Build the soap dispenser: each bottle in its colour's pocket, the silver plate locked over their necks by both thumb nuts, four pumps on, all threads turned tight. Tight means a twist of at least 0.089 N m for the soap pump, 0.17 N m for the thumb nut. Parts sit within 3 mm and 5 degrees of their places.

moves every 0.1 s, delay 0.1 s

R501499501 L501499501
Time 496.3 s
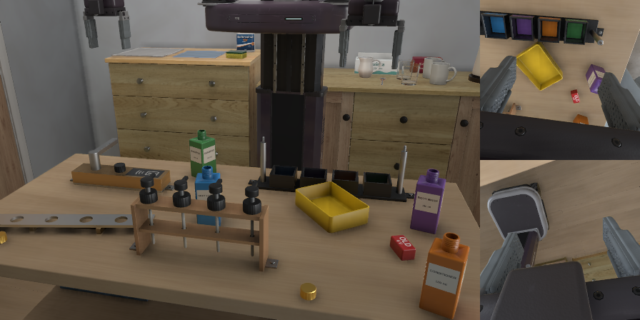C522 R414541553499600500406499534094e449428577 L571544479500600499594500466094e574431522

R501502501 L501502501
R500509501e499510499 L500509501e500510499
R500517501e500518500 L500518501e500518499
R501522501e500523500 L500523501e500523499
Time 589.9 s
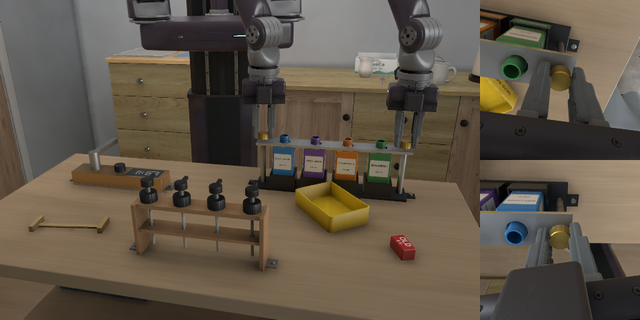C522 R517585490500600499401500513023e486476525 L594585471500600499594499466024e570476513

R499500501500557500500 L499500500500557500500
R499500501500557500500 L498500500500557500500
R499500501500556500500 L498500500500557500500
R499500501500556500500 L498500500500557500500
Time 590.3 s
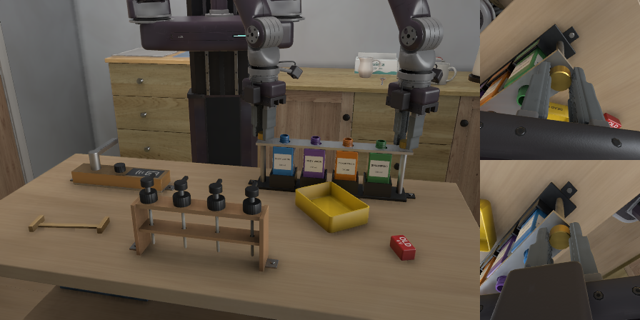C522 R517585490500600499442501582023e486476525 L594585471500600499539499408024e570477513

R498500501500557500500 L498500500500557500500
R498500501500557500500 L498500500500556500500
R498500501500557500500 L498500500500557500500
R498500501500544500500 L498500501500544500500
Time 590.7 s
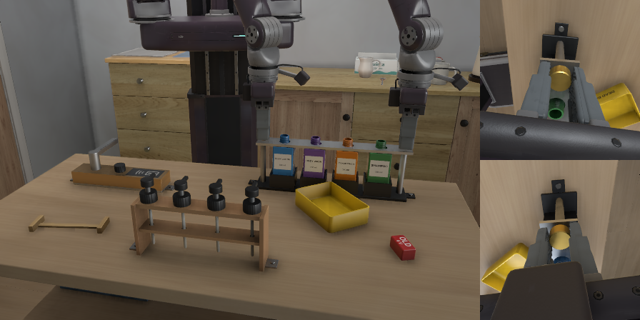C522 R517585490500600499522500598023e486476525 L594585471501600499458500409024e570477513

R498500501500522500500 L498500501500523500500
hold
hold
hold
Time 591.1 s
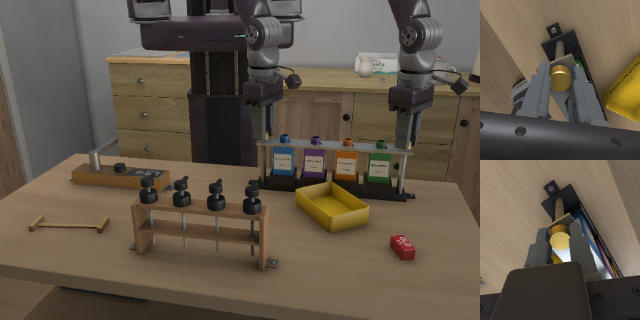C522 R517585489501600499558500581023e486476525 L594585471501600499426500433024e570477513

R499499501500500500500 L499499501
hold
hold
hold
R499499501500500500500
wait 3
R499499501500500500510 L499499501500500500510
L499499501500500500509
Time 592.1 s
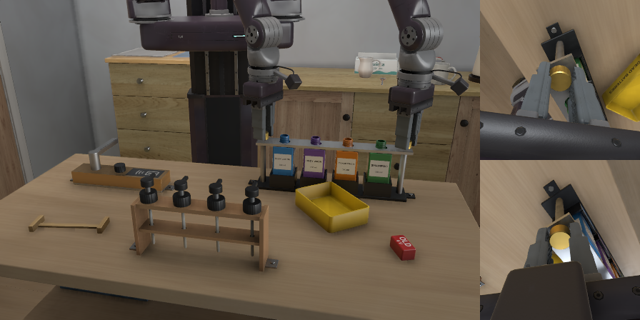C522 R517585490500600499559500581026e486476525 L594585471500600499426500433024e570477513

hold
hold
R499499501500494500500 L499498501500495500500
R499500501500474500500 L499499501500475500500
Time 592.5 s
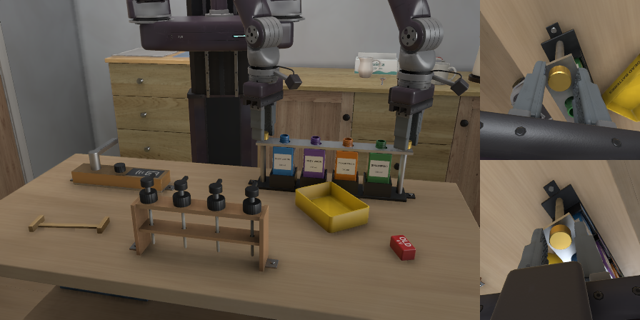C522 R517585489500600500558500581033e486476525 L594586471500600499426500433033e570477513

R499500501500455499500 L499499501500455499500
R499500501500446499500 L499500501500445499500
R499499501500444499500 L499499501500444499500
R499499502500443499500 L499499501500444500500
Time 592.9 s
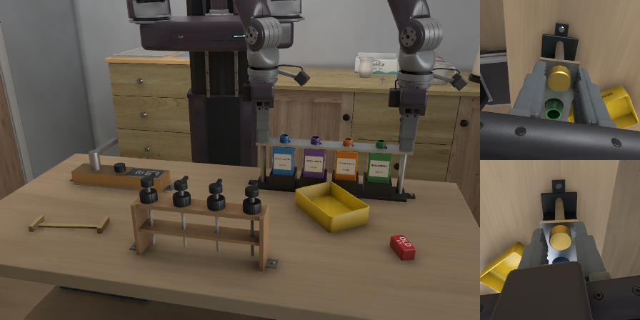C522 R517585490501600500498500600033e486476525 L594586471501600500481500402033e570477513

R499499501500443499500 L499498501500444500500
R499499501500444500500 L499499502501443499500
R499499501500444500500 L499499502501443499500
R499499501501444499500 L498499501500444499500
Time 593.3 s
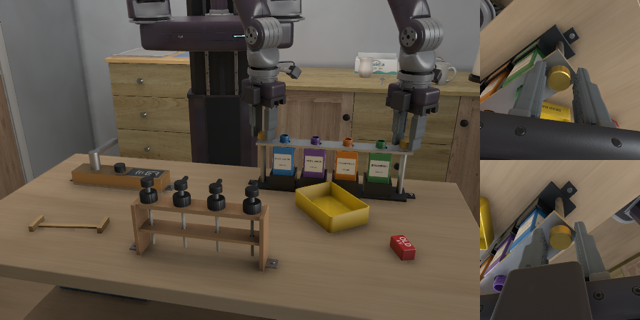C522 R517585490501600500425500566033e486476525 L594586471501600501560500420033e570477512

R499499501501444499500 L498498501500445500500
R498499502500443500500 L499498501500444500500
R499499502500443500500 L499499501500443500500
R499499501500444499500 L499499502500443499500
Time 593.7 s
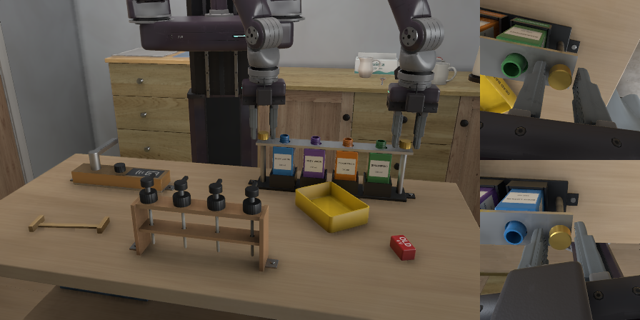C522 R517585490500600501401500489033e486476525 L594585471500600501599500488033e570477512

R499499501500444499500 L499499501500444499500
R498499501500444500500 L499499501500444500500
R499499501500444500500 L499499501500444500500
R499499501500444499500 L499498501500444500500
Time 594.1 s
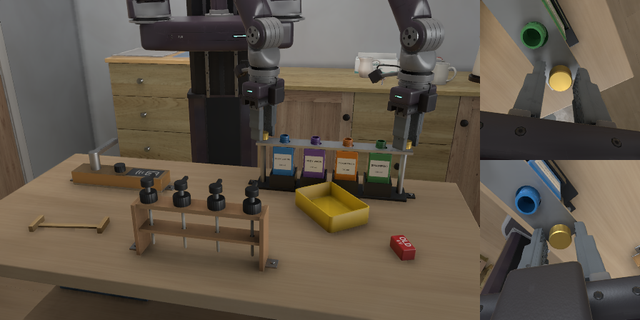C522 R517585490499600501440500420033e486476525 L594586471499600501576500565033e570477513

R499499501500444499500 L499498501500444500500
R499499501500444500500 L499498501500444499500
R499499501500444500500 L499499501500444499500
R499499501500444499500 L499499501500444499500
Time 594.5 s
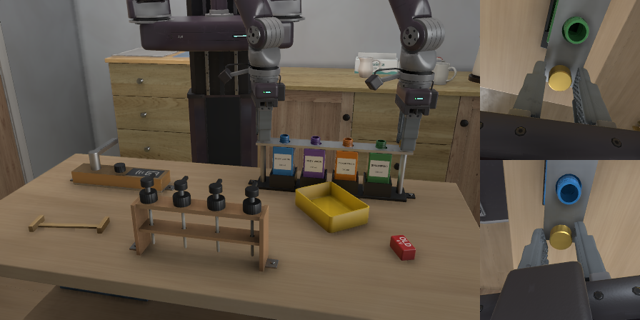C522 R517585490499600500519500402033e487476525 L594586471499600500503500600033e571477513

R499499501500444499500 L499499501500444500500
R499499501500445500500 L499498501500445500500
R499499500500445500500 L499498501500445499500
R499499500500444499500 L499499501500444499500
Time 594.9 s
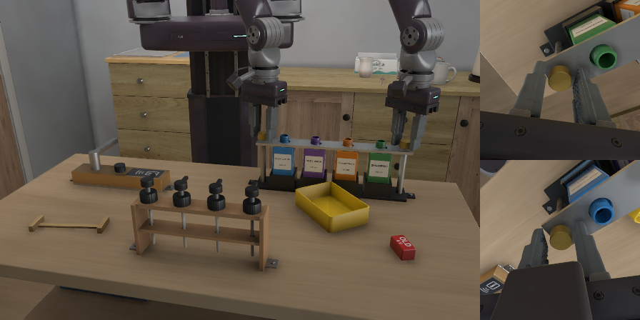C522 R517585490499600499584501446033e487476525 L594585471499600499429500571033e571477513

R499499501500444499500 L499499501500444499500
R499499501500444499500 L499499501500444500500
R499499501500449499500 L499498501500449500500
R499499501500469499500 L499499501500469500500
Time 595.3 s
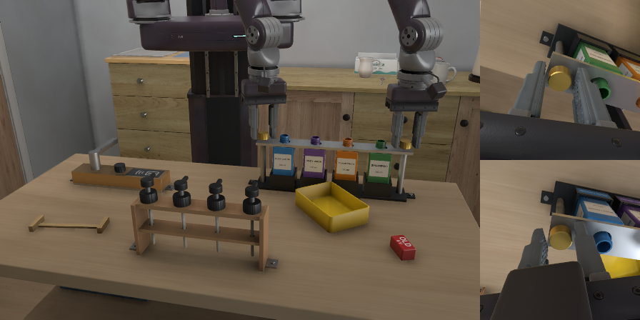C522 R517585489500600499597500524033e486476525 L594586471500600499400500497033e570477513

R499499501500489500500 L499499501500489499500
hold
hold
hold
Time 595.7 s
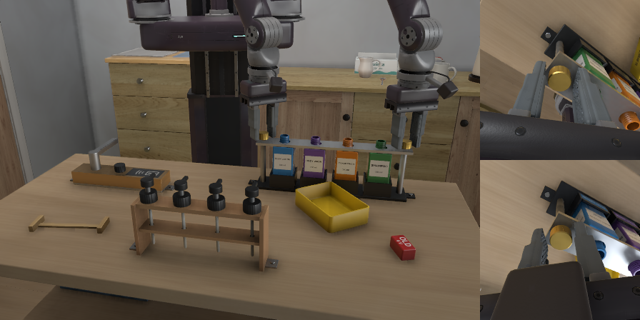C522 R517585489500600499591500542033e486476525 L594586471501600499402500479033e570477513

hold
hold
R499499502
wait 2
R498499501500500500485 L499498501500500500486
hold
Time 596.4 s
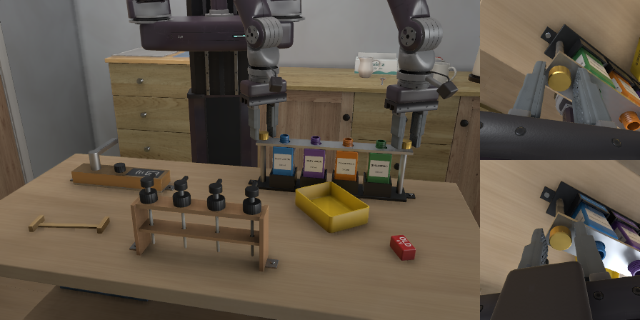C522 R517585490500600499591500542033e486476525 L594586471501600499402500479033e570477513

hold
hold
L499499501500500500494
R499499501500514500500 L499499501500514500500
R499499501500536500500 L499499501500536500500
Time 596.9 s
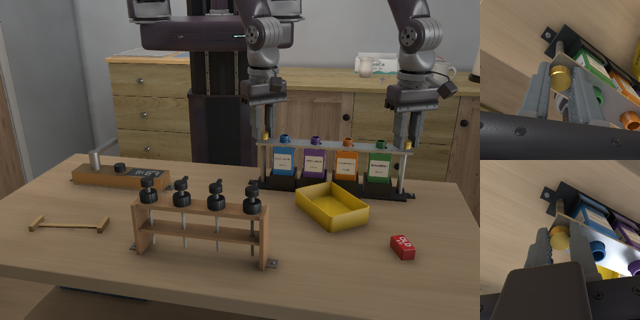C522 R517585490500600499591500542023e486476525 L594586471500600499402500479024e570477513

R498499501500551500500 L499499501500551500500
R498499501500556500500 L499499501500556500500
R498499501500557500500 L499499501500557500500
R498499501500557500500 L499499501500556500500
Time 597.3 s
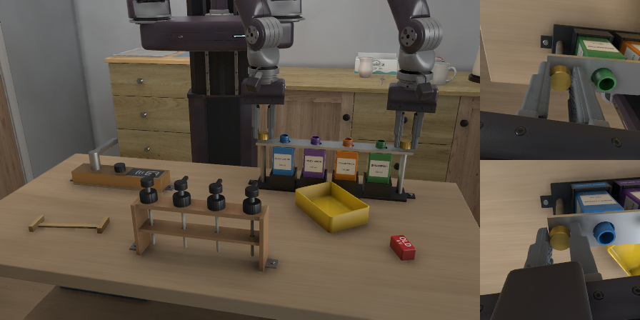C522 R517585490500600499598500479023e486476525 L594586471500600499409501542024e570477513

R498499501500556500500 L500499501500556500500
R498499501500556500500 L500499501500556500500
R497499501500556500500 L500499501500556500500
R497499501500556500500 L500499501500556499500
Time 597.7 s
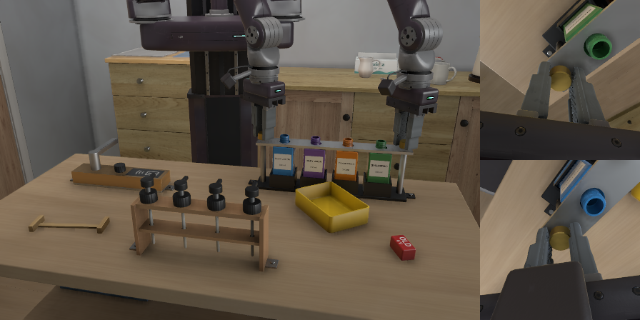C522 R517585490501600499550499414023e486476525 L594586471500600499469501595024e570477513

R497499501500556500500 L500499501500556499500
R497499501500556500500 L500499500500556499500
R497499502500556501500 L500499500500556499500
R497499502500556501500 L500499500500556499500
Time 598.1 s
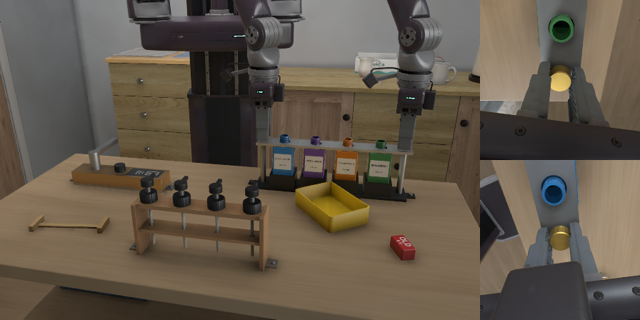C522 R517585489501600499471499404023e486476525 L594586471500600499549501587024e570477513

R497499502500556500500 L500499500500556499500
R497499502500556500500 L500499500500556499500
R497499502500556500500 L500499500500556499500
R498499502501556500500 L499499500500556500500
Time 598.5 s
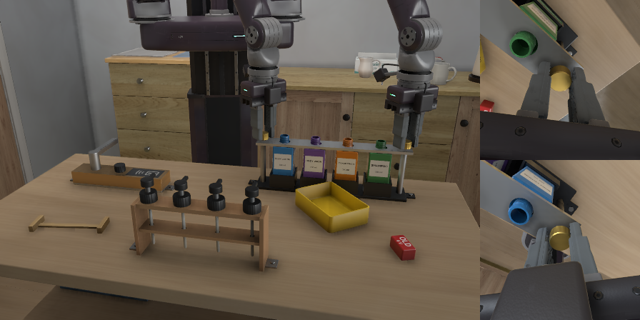C522 R517585489501600499410500456023e486476525 L594586471500600499597500524024e570477513

R498499503501556500500 L499499500500556500500
R498499503500557500500 L499499500500557499500
R498499503500556500500 L499499500500556500500
R498499502501556500500 L499499500500556500500
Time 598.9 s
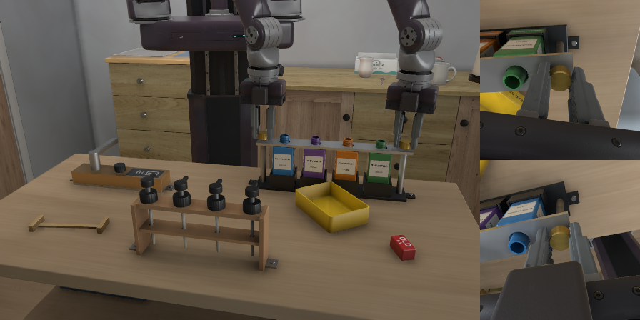C522 R517585489500600499407501536023e486476525 L594586471501600499583499445024e570477513

R499499502501556500500 L499499500499557500500
R499499502500556500500 L499499500499556500500
R499499502500557500500 L499499500500556500500
R499499502500556500500 L498499500500556500500
